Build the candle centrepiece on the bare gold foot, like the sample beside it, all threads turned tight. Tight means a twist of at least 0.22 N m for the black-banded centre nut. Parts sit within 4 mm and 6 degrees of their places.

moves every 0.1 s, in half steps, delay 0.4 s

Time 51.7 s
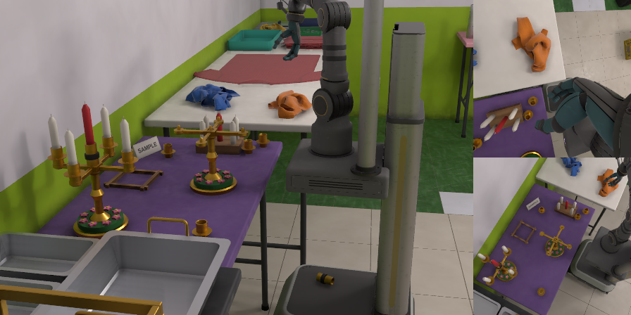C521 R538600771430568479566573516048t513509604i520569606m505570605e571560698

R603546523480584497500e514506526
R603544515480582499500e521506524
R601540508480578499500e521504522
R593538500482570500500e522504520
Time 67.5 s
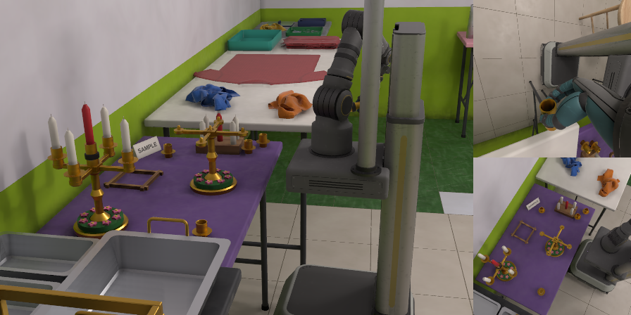C521 R610654789447565555515571431023t511521604i519555605m506557606e593570720

R371438530523418506500
R368446519523420508500t504521493i499490497m499489496
R362454509522420510500
R360458499520418511500
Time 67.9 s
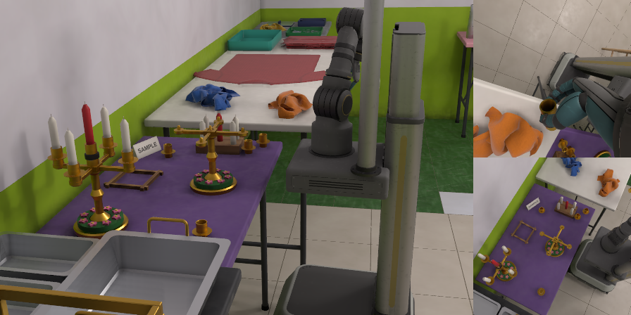C521 R591635799426558534543580459023t511521604i519555605m506557606e588568719

R359464488520418511500
R359470480519418513500e486508517
R358474467520420517500e487508518
R358478457519420521500
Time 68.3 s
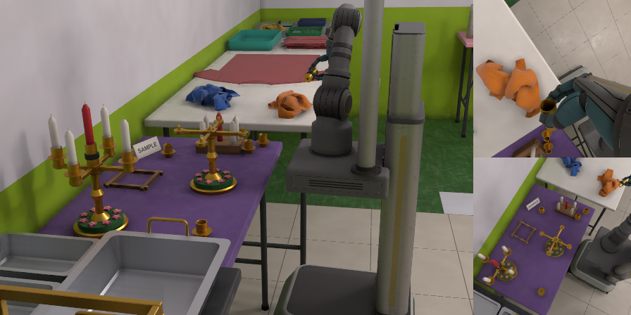C521 R566625801414552499552586497022t512521604i520555605m506557606e584568722

R361480447519420523500
R363484437517422523500
R367488428516422527500
R370490417516422529500
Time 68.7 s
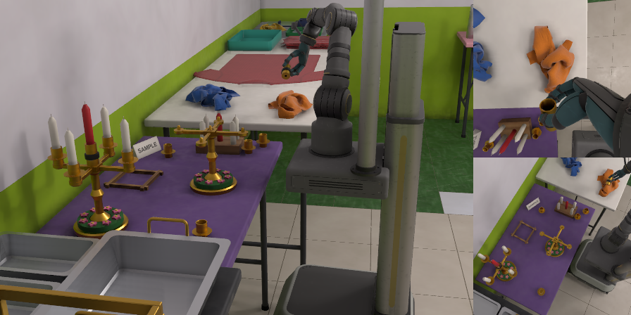C521 R540620795421547460536588532022t512521604i520555605m506557606e581569725

R375492405515422532500
R379492396514424534500e479508518
R386494385512424536500e481510518
R394496377511426538500e477512517
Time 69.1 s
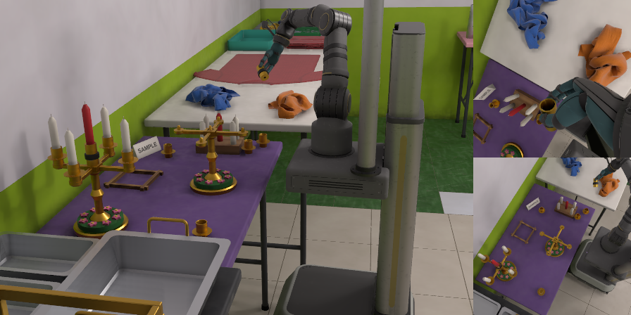C521 R515617782443542430500586552022t512521604i520555605m506557606e577570728

R403496367509428539500e473512516
R411496361506428541500
R423496353505430540500
R432498347504432542500
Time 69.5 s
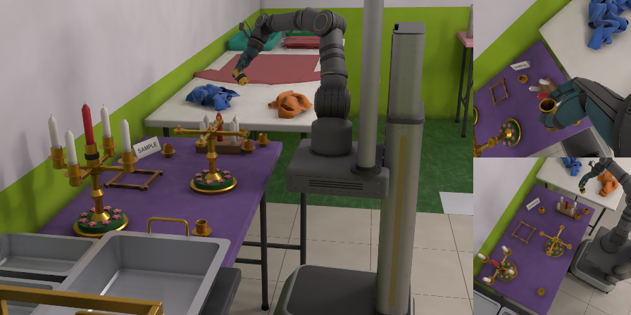C521 R494616761475540412456576548022t512521604i520555605m506557606e572572731

R446498343502434544500
R455498341498436543500e467520519
R468498338496438542500e464524520
R480498337496440542500
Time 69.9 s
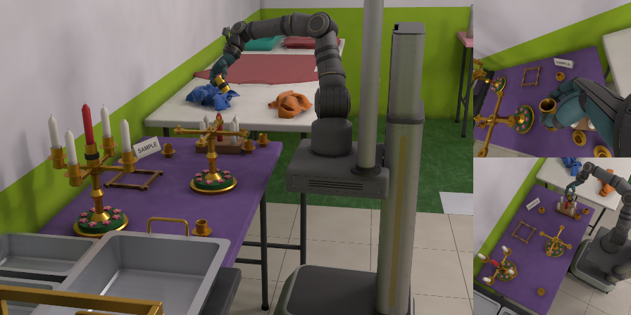C521 R479615735506542410422558522022t512521604i520555605m506557606e567574734

R494498334493442544500
R503498336489444543500
R512502352489450538500
R514506376490456533500
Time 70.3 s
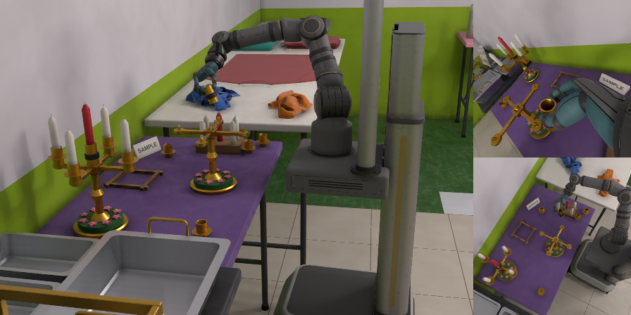C521 R472615705531547417407534485022t512521604i520555605m506557606e560577736

R510520416492472523500
R505530454495486511500
R502526484
hold
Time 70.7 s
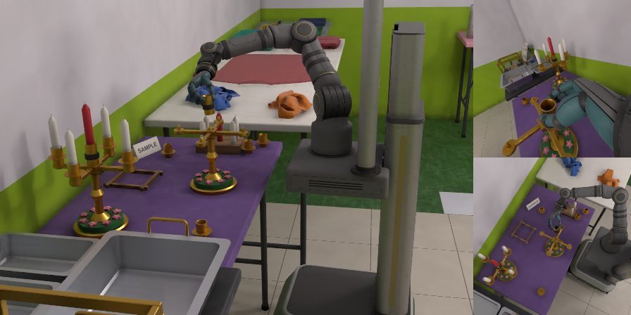C521 R473615676545553428413508451022t512521604i520555605m506557606e552581738

hold
hold
Rt504521493
hold
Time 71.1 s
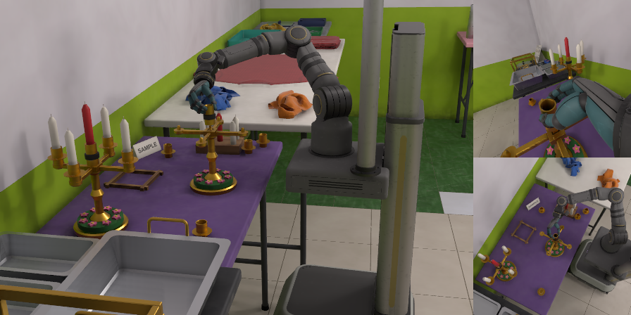C521 R474620667548555431418500443022t512521604i520555605m506557606e547585739

hold
R502500500504500501500
R502502499511500505500
R502504499513500505500
R500506498509500504500
